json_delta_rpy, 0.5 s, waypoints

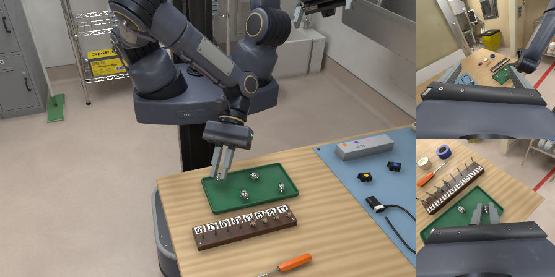R 478 -44 43, 64 -39 -67, -56 -82 -6, 14. L 299 250 332, 85 -48 -20, -52 -78 -34, 110. Camera 1107 -177 625, -79 14 -60, 19 98 -2

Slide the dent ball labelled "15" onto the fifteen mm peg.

{"right": {"position": {"x": 24.7, "y": -0.8, "z": 32.2}, "rotation": {"roll": 16.2, "pitch": 11.8, "yaw": -7.6}, "grip": 0.08}, "left": {"position": {"x": -0.1, "y": -0.4, "z": 0.1}, "rotation": {"roll": 0.1, "pitch": 0.0, "yaw": 0.0}}}
